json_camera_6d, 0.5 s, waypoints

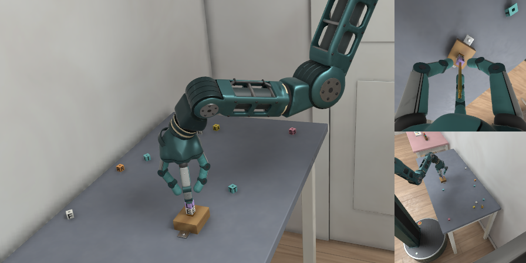R -22 134 1011, 12 89 43, 90 9 -43, 33, tips 0 -25 152, 21 12 152, -22 12 152. Camera 644, -12 -89 -43
{"arm": {"position": [-0.022, 0.134, 1.011], "rotation": [0.418, -0.443, 0.793, 0.900, 0.086, -0.426], "gripper": 0.033, "thumb": [0.000, -0.025, 0.152], "index": [0.021, 0.012, 0.152], "middle": [-0.022, 0.012, 0.152]}}

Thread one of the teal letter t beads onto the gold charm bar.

{"arm": {"position": [-0.022, 0.041, 0.981], "rotation": [0.509, -0.434, 0.743, 0.852, 0.131, -0.507], "gripper": 0.033, "thumb": [0.000, -0.025, 0.152], "index": [0.022, 0.012, 0.152], "middle": [-0.021, 0.012, 0.152]}}
